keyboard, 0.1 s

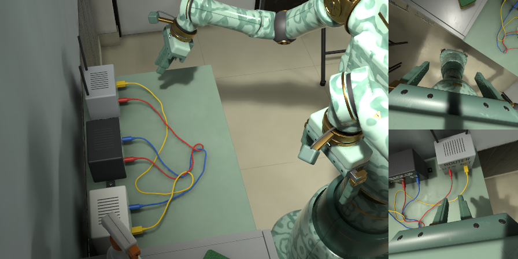R -97 954 972, -49 87 -9, -17 1 98, 23. L 240 742 480, 0 100 0, -46 0 89, 110. Base. Camera 1893, 0 79 62, 100 0 0

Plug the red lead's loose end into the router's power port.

esc
